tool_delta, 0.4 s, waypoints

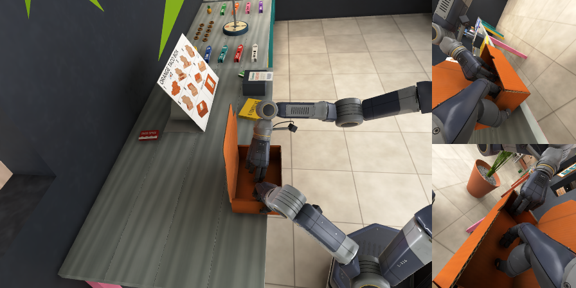R 50 855 686, -22 98 1, -12 -1 -99, 30, tips 15 24 124, 23 69 125, 6 70 125, -10 40 66, -22 39 60. L 50 839 530, -40 92 2, -12 -3 -99, 5, tips 15 -38 124, 23 -58 124, 6 -58 123, -10 -43 54, -22 -41 50. Base. Camera 874, -9 70 71, 99 12 0

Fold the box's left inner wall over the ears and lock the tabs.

R505496513502501499502t500500500i502505501m500500500l500500500 L514499529493502503495t501488496i500503499m500503499r499501503l500500501 B500500500
